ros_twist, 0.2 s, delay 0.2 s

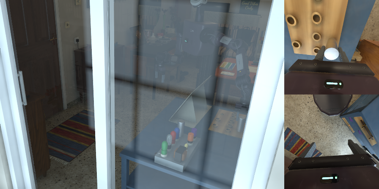R 373 -43 126, 0 0 -100, 0 100 0, 110. L 175 764 92, 0 0 -100, -66 75 0, 43. Base. Camera 1483 1922 961, -40 -82 -40, -91 42 3

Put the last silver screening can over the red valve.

right_twist: {linear: {x: 0.000, y: 0.000, z: 0.000}, angular: {x: 0.00, y: 0.00, z: 0.00}}
right_gripper: {position: 0.110}
left_twist: {linear: {x: -0.014, y: 0.001, z: 0.170}, angular: {x: 0.00, y: 0.00, z: 0.00}}
left_gripper: {position: 0.033}
cmd_vel: {linear: {x: 0.000, y: 0.000}, angular: {z: 0.00}}
